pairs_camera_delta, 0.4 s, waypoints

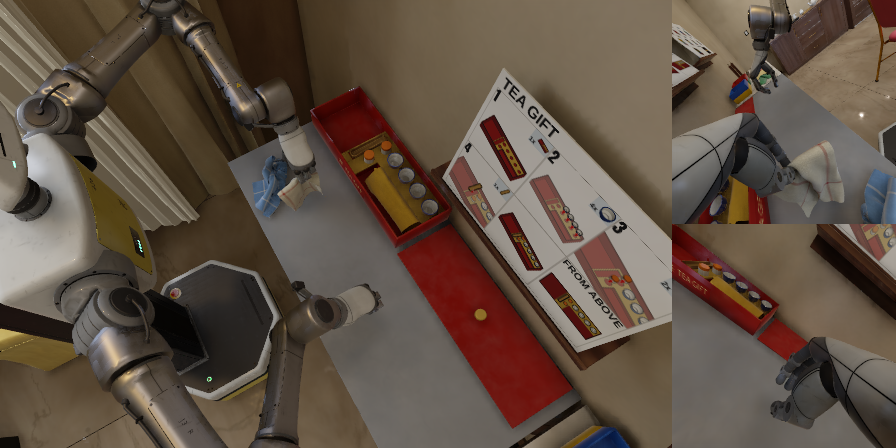R 52 202 1039, 6 39 92, 87 -47 14, 24, tips 15 31 134, 25 71 135, 6 71 135, -12 71 132. L -97 -129 1152, 6 40 92, -48 -79 38, 0, tips 17 -43 133, 18 -59 134, 7 -49 68, -11 -47 60. Base. Camera 1169, -6 -39 -92

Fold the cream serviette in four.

R: position x=+0 y=+0 z=+0 rotation rx=-0.1 ry=+0.0 rz=+0.0 grip=+1 thumb thumb_x=+0 thumb_y=+0 thumb_z=+0 index index_x=+0 index_y=+0 index_z=+0 middle middle_x=+0 middle_y=+0 middle_z=+0 | L: position x=+0 y=+0 z=+0 thumb thumb_x=+1 thumb_y=-13 thumb_z=-5 index index_x=+2 index_y=+12 index_z=-5 middle middle_x=+0 middle_y=+0 middle_z=+0 ring ring_x=+0 ring_y=+0 ring_z=+0 | base forward=+0 left=+0 turn_left=+0.0
